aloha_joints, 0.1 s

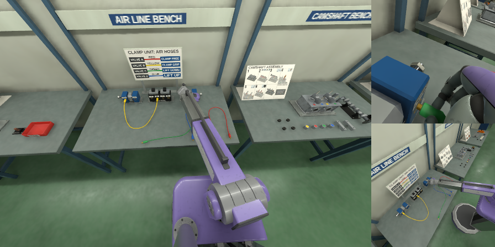R joints -12 77 261 -44 -69 120, 852 48 41, 37 2 -93, 6 -100 0, 0, tips 18 35 105, 19 58 104, 7 33 70, -8 29 64, -17 31 56. Torso joints 707. Base. Camera 27 168 855, 57 -3 -82, -5 -100 0
[-0.213, 1.346, 0.261, -0.761, -1.196, 2.087, 0.00, 0.018, 0.035, 0.105, 0.019, 0.058, 0.104, 0.007, 0.033, 0.070, -0.008, 0.029, 0.064, -0.017, 0.031, 0.056, 0.707, 0.000, 0.000, 0.000]

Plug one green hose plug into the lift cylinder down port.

[-0.215, 1.347, 0.272, -0.760, -1.196, 2.086, 0.00, 0.021, 0.063, 0.077, 0.025, 0.034, 0.085, 0.007, 0.033, 0.070, -0.009, 0.029, 0.062, -0.017, 0.031, 0.057, 0.707, 0.000, 0.000, 0.000]
